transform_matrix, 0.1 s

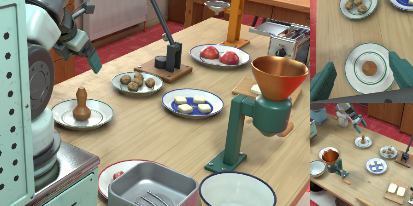R 295 -542 182, 9 -59 -80, -100 -3 -9, 94. Camera -564 440 692, 48 -76 -43, -83 -56 6
matrix: -0.030 -0.995 0.093 0.295 -0.805 -0.031 -0.593 -0.542 0.593 -0.093 -0.800 0.182; gripper: 0.094

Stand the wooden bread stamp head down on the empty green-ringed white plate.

matrix: -0.028 -0.996 0.090 0.295 -0.778 -0.035 -0.627 -0.541 0.627 -0.088 -0.774 0.197
